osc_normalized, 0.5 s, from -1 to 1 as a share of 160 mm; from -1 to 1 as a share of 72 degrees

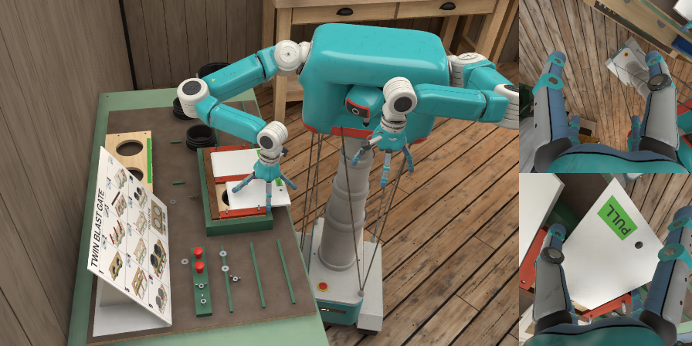R 345 -294 73, 2 -8 -100, 95 32 -1, 126, tips 0 -73 123, 96 0 108, 0 73 123, -93 0 111. L 419 27 294, 0 0 -100, 0 -100 0, 126, tips 0 73 123, 73 0 123, 0 -73 123, -73 0 123. Base. Camera 1444 -152 1135, -74 -11 -67, -16 99 2

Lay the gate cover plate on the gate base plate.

[-0.066, 0.202, -0.002, 0.028, 0.006, 0.000, -1.00, 0.000, 0.000, 0.000, 0.000, 0.000, 0.000, 0.000, 0.000, 0.000, 0.000, 0.000, 0.000, 0.000, 0.000, 0.000, 0.000, 0.000, 0.000, -1.00, 0.000, 0.000, 0.000, 0.000, 0.000, 0.000, 0.000, 0.000, 0.000, 0.000, 0.000, 0.000, 0.000, 0.000, 0.000]
